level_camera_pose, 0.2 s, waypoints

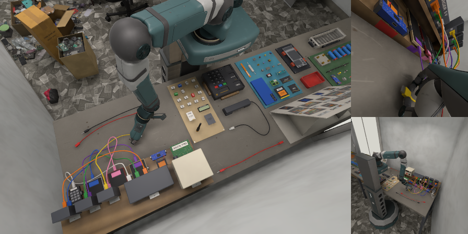R -176 890 259, -31 94 13, -38 0 -93, 6, tips 18 31 105, 18 60 107, 6 44 73. Base. Camera 1690, 3 93 38, 100 -3 0
R456723315469594513462500407006t500500500i500500500m500500500 B500500500

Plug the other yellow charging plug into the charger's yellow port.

R457722315479597512451500413000t500504499i501494498m500500497
